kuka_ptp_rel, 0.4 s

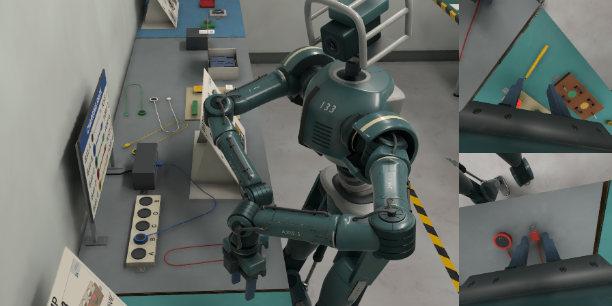R joints 82 -9 -110 87 82 -71 -70, 326 119 862, 0 0 -100, 20 98 0, 28. L joints 99 65 -108 107 91 -80 -125, 435 323 981, 1 0 -100, -25 97 -1, 48. Torso joints 446. Base. Camera 733 1161 1951, -25 -79 -56, -95 30 0

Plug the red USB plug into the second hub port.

R: PTP_REL {A1 0.31, A2 0.04, A3 0.29, A4 0.26, A5 0.33, A6 -0.42, A7 0.07}
R: GRIP(0.4)
L: PTP_REL {A1 0.06, A2 0.05, A3 0.02, A4 0.13, A5 -0.01, A6 -0.06, A7 0.08}
